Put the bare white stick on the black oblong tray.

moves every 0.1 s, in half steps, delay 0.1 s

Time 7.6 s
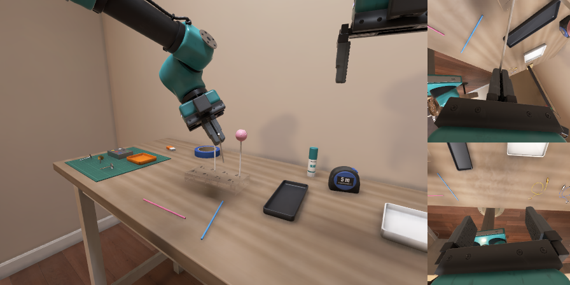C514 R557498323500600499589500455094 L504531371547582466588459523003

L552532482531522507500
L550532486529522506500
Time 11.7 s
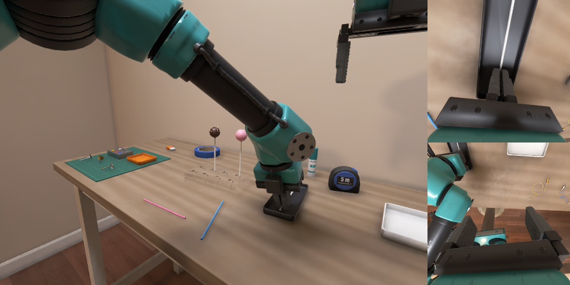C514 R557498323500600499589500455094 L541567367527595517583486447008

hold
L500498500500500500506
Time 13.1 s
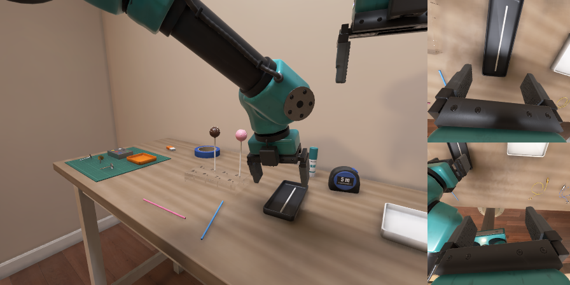C514 R557498323500600499589500455094 L537550364526595517583486447094

hold
hold
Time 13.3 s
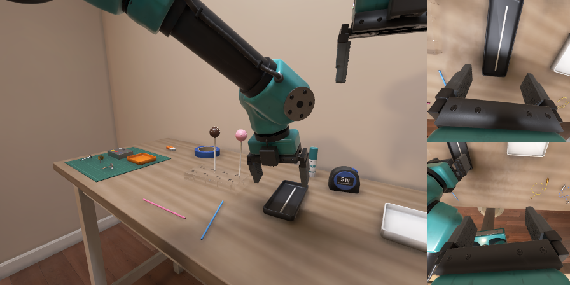C514 R557498323500600499589500455094 L537550364526595517583486447094

hold
hold
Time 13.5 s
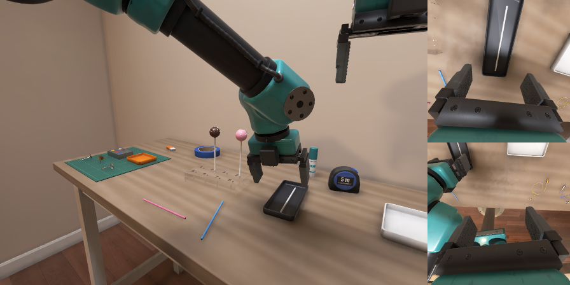C514 R557498323500600499589500455094 L537550364526595517583486447094

hold
hold
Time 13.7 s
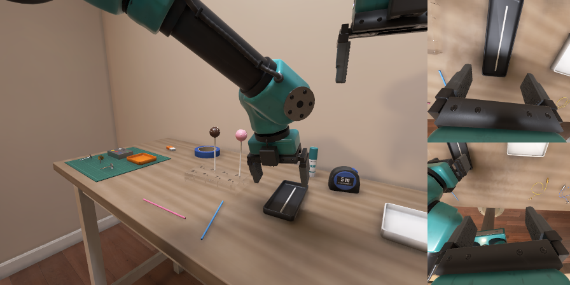C514 R557498323500600499589500455094 L537550364526595517583486447094

done
